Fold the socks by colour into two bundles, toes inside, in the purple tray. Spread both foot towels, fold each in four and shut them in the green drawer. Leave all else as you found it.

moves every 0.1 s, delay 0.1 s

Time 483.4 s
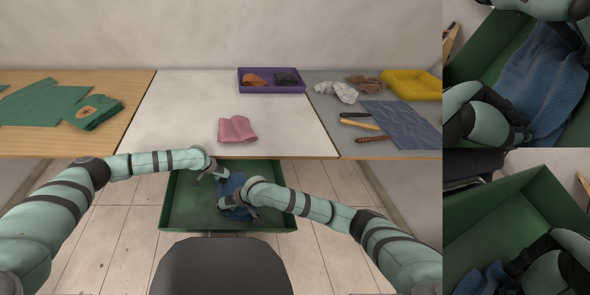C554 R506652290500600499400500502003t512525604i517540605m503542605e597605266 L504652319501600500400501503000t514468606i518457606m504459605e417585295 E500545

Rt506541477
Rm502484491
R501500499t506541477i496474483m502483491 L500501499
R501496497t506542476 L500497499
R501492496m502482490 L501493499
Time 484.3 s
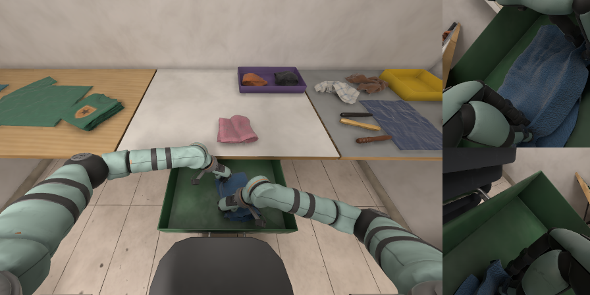C554 R507647287500600500400500503002t512525604i518539605m503541606e599604266 L504647318500600500400500503000t514468606i518457606m504459605e416581296 E500545

R501488495 L501488499
R500491496 L501491500
hold
R500498498
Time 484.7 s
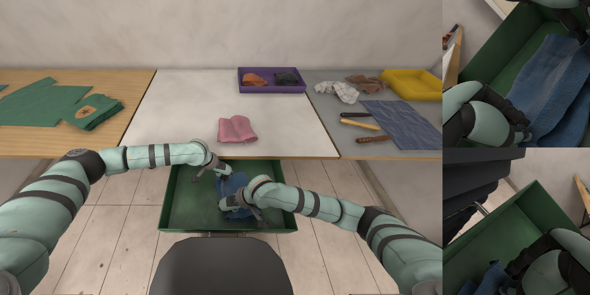C554 R507643286500600500400500502002t512525604i518539604m503541607e600602267 L505643318500600500400500503000t514468606i518457606m504459605e416579297 E500545

hold
hold
R502493498 L503493500
R505487498 L507487500
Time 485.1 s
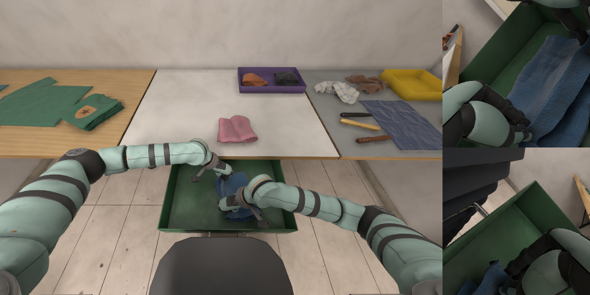C554 R507641286500600500400500502002t512525604i518539604m503541607e600602267 L506642318500600500400500503000t514468606i518457606m504459605e416579298 E500545

R507484498 L510483500
R508482499 L511481499
R507481499 L511480499
R507480498e507491504 L510480499
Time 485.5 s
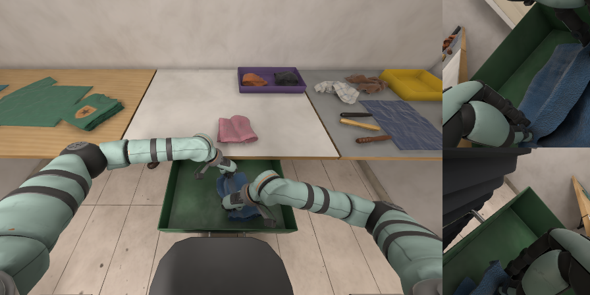C554 R511634286500600500400500503002t512525604i518539604m503541607e604597269 L510634318500600500400500503000t514468606i518457606m504459605e419575301 E500545

R505480498 L508480499
R503480499 L505479499
R502481499 L502480499
R500481499 L500480498
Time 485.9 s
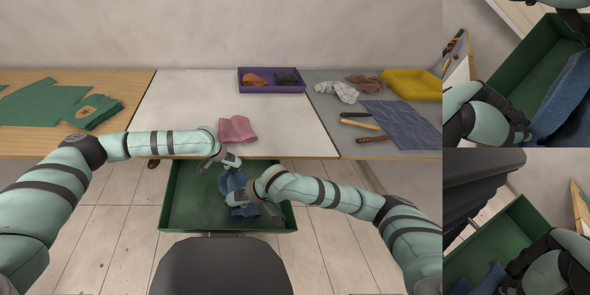C554 R512626286500600500400500502002t512525604i518539604m503541607e606593272 L513626318500600500400500503000t514468606i518457606m504459605e420570303 E500545

R499481498 L500481498
R499481498 L500481498
R500481498 L500481498
R500481499 L499481499
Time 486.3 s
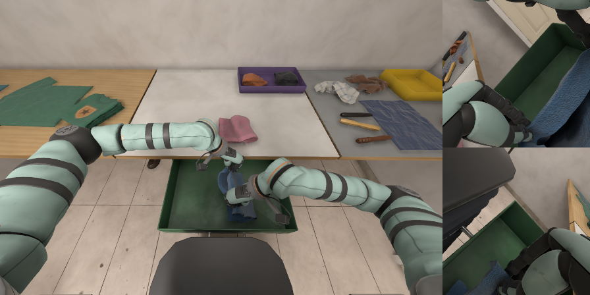C554 R512618285500600500400500503002t512525604i518539604m503541607e606589277 L513618317500600500400500503000t514468606i518457606m504459605e419565304 E500545

R499481499 L499481499
R499481499 L500481499
R499481499e498491509 L500481498
R499481498 L499480499
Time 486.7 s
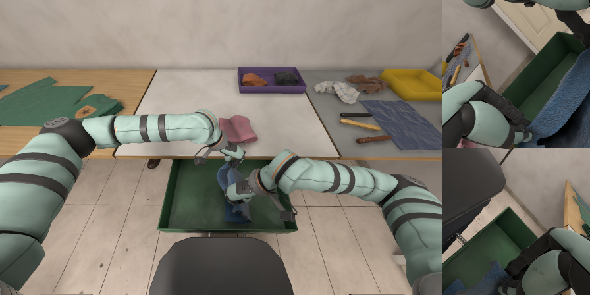C554 R512610285500600500400500503002t512525604i518539604m503541607e606583281 L513610317500600500400500503000t514468606i518457606m504459605e418560305 E500545

R496480498 L497480499
R493479499 L494479499
R489479498 L489479498
R486479498 L486479498
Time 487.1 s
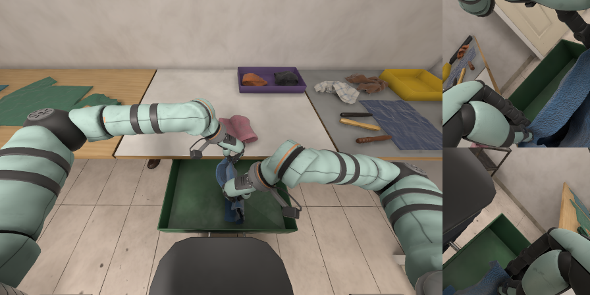C554 R509601285500600499400500503002t512525604i518539604m503541607e602577288 L510601317500600500400500503000t514468606i518457606m504459605e415554305 E500545

R484479498 L484479498
R483480498 L483480499
R485482498 L484482499
R488485498 L488485499
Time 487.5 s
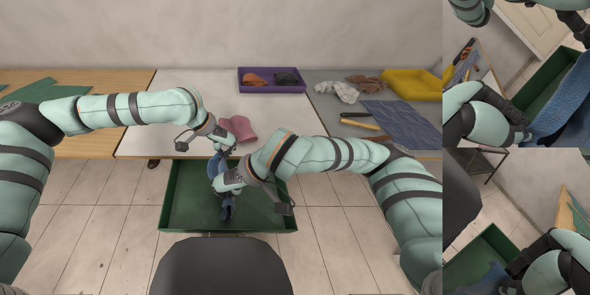C554 R503593285500600499400500502002t512525604i518539604m503541607e595571296 L503593316500600500400500503000t514468606i518457606m504459605e409548303 E500545

R493491498 L494491498
hold
hold
hold
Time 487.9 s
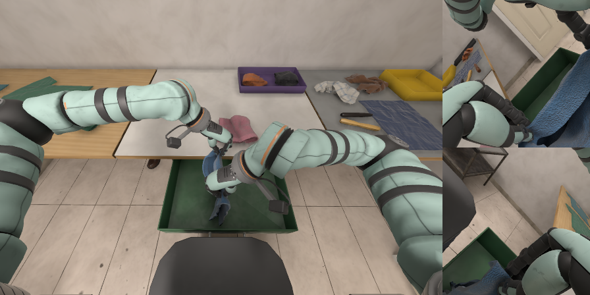C554 R501591285500600499400500502002t512525604i518539604m503541607e592569298 L502591316500600500400500503000t514468606i518457606m504459605e408547302 E500545

hold
hold
hold
hold
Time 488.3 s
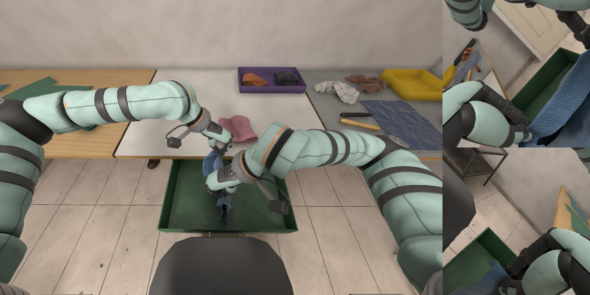C554 R501591285500600499400500502002t512525604i518539604m503541607e593569298 L502591316500600500400500503000t514468606i518457606m504459605e408547302 E500545

hold
hold
R500498499
hold
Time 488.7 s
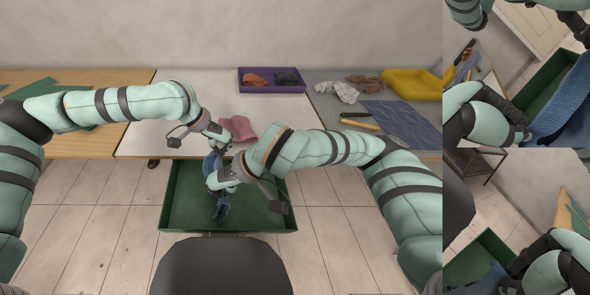C554 R501591285500600499400500502002t512525604i518539604m503541607e592569298 L502591316500600500400500503000t514468606i518457606m504459605e408547302 E500545

hold
hold
hold
hold
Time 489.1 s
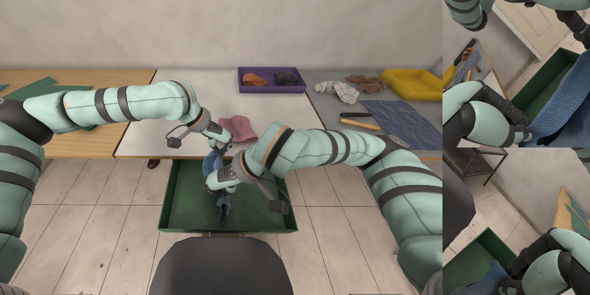C554 R501591285500600499400500502002t512525604i518539604m503541607e593569298 L502591316500600500400500503000t514468606i518457606m504459605e408547302 E500545

hold
hold
hold
hold
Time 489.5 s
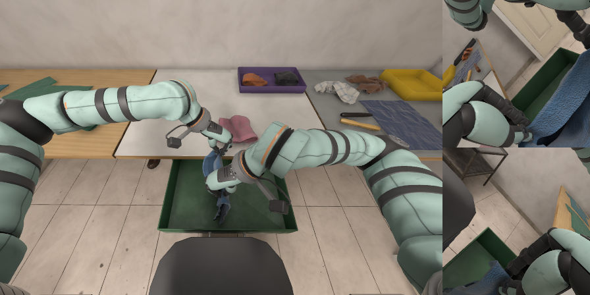C554 R501591285500600499400500502002t512525604i518539604m503541607e593569298 L502591316500600500400500503000t514468606i518457606m504459605e408547302 E500545

hold
hold
hold
hold
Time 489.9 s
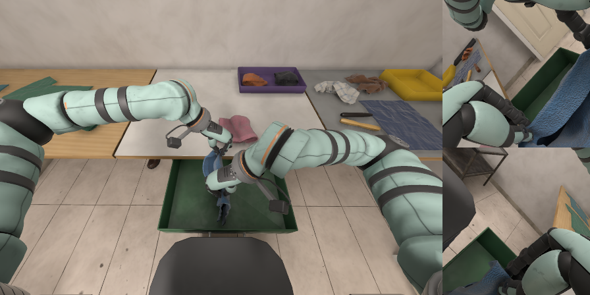C554 R501591285500600499400500502002t512525604i518539604m503541607e592569298 L502591316500600500400500503000t514468606i518457606m504459605e408547302 E500545

hold
hold
hold
hold
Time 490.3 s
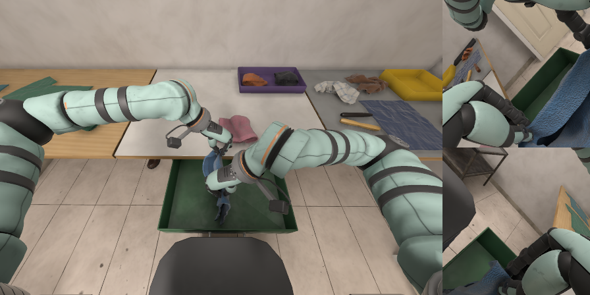C554 R501591285500600499400500502002t512525604i518539604m503541607e592569298 L502591316500600500400500503000t514468606i518457606m504459605e408547302 E500545

hold
hold
hold
hold
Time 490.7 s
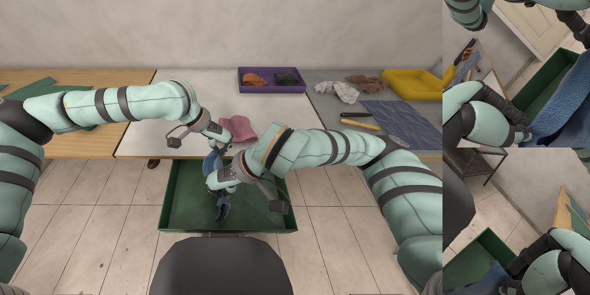C554 R501591285500600499400500502002t512525604i518539604m503541607e592569298 L502591316500600500400500503000t514468606i518457606m504459605e408547302 E500545

hold
hold
hold
hold
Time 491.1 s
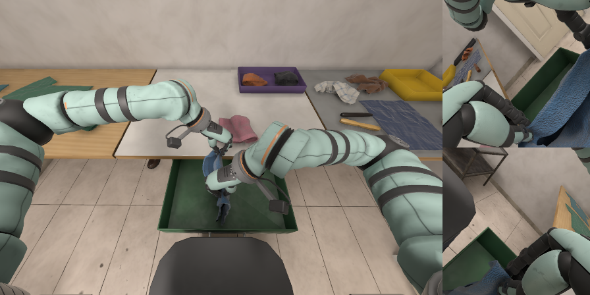C554 R501591285500600499400500502002t512525604i518539604m503541607e592569298 L502591316500600500400500503000t514468606i518457606m504459605e408547302 E500545

hold
hold
R503503499e503510495 L503502500
R505508500500500501500e508515490 L506505500500500501500
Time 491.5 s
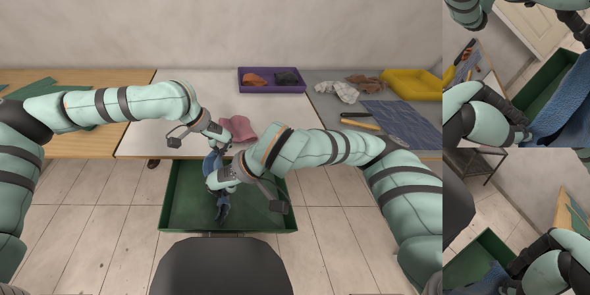C554 R502592285500600499400500502002t512525604i518539604m503541607e593571297 L502592316500600500400500503000t514468606i518457606m504459605e408548302 E500545

R507511501501500502500e511515488 L509507500500500502500
R508511501501500502500 L510508500
R509511500 L511509500501500501500
R509511500500500501500 L511508500501500502500
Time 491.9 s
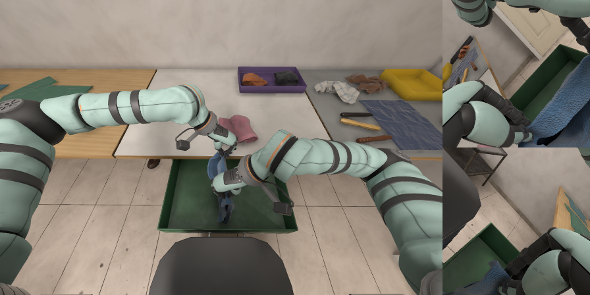C554 R505597285497600500400497502002t512525604i518539605m503541607e598576292 L506596317498600500400498503000t514468606i518457606m504459605e413549304 E500545

R509511500500500501500 L511508500
R510510499500500501500 L512508500500500501500
R511510499 L512508499500500501500
R512509499500500501500 L513508499500499501500
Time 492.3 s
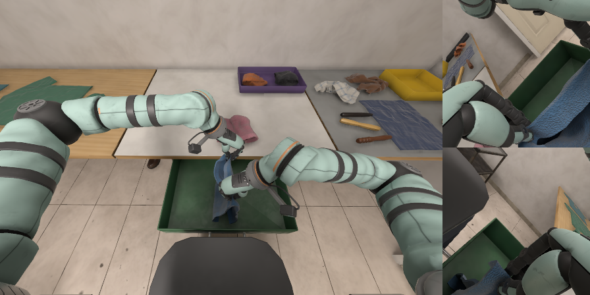C554 R509602286496600500400496502002t512525604i518539605m503541607e604580285 L511600317495600500400495503000t514468606i518457606m504459605e419551307 E500545

R513508499 L514508499500499501500
R514508499 L514508500501500502500
R514509499 L514508499
R514509499 L514509499500500501500
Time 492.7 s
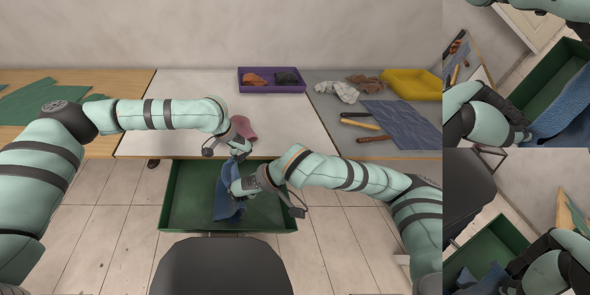C554 R515607286495600500400495502002t512525604i518539605m503541607e611582278 L518604317493600500400493503000t514468606i518457606m504459605e426553308 E500545

R514508499500500501500e514504480 L515509499500500501500
R515508500 L515508499
R515508500 L515508499501500501500
R515508499 L515508499
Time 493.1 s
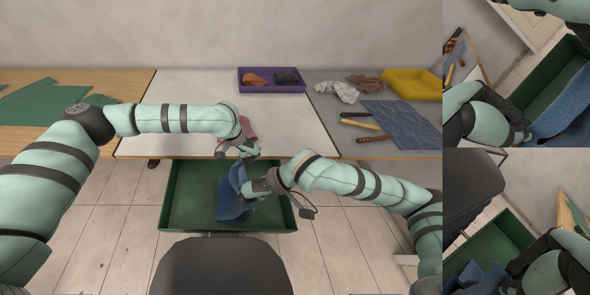C554 R522611286494600500400494502002t512525604i518539605m503541607e617582269 L524609317491600500400491503000t514468606i518457606m504459605e433556309 E500545

R515508499500500500500 L515508499500500501500
R515508499500500501500 L514508499500500501500
R515508499 L514508499
R515509499 L515508499501500501500
